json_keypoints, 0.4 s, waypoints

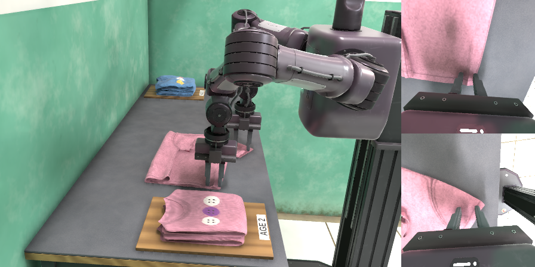R 292 -142 794, 0 0 -100, -100 2 0, 32. L 380 115 794, 1 0 -100, -100 2 -1, 23. Base. Camera 374 1083 1317, 5 -93 -37, -100 -6 3
{"right": {"points": [292.8, -142.5, 914.3, 318.0, -143.1, 794.1, 266.5, -141.8, 794.4]}, "left": {"points": [378.4, 114.9, 914.0, 358.2, 115.1, 793.7, 401.1, 114.1, 794.2]}, "base": [0.0, 0.0, 0.000]}

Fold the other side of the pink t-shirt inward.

{"right": {"points": [299.5, -143.2, 910.9, 318.8, -143.5, 790.7, 278.1, -142.6, 791.1]}, "left": {"points": [381.6, 114.0, 910.4, 364.9, 115.1, 790.3, 400.2, 114.3, 790.5]}, "base": [0.0, -0.1, 0.000]}
